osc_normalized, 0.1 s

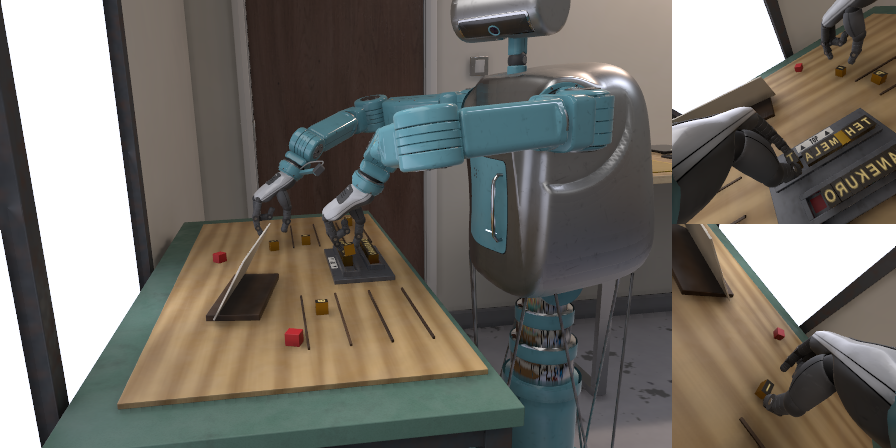R 597 -219 64, 0 0 -100, 97 22 0, 27, tips 15 18 124, 15 76 126, 6 43 74. L 443 1 75, -15 -26 -95, -99 -1 16, 10, tips 17 -28 124, 16 -60 125, 7 -45 63. Base. Camera 587 1141 401, -10 -97 -24, -99 12 -4

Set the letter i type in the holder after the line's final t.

[0.000, 0.000, 0.000, 0.000, 0.000, 0.000, 0.43, 0.000, 0.000, 0.000, 0.000, 0.000, 0.000, 0.000, 0.000, 0.000, 0.000, 0.000, 0.000, 0.000, 0.000, 0.000, 1.00, 0.000, 0.000, 0.000, 0.000, 0.000, 0.000, 0.000, 0.000, 0.000, 0.000, 0.000, 0.000]
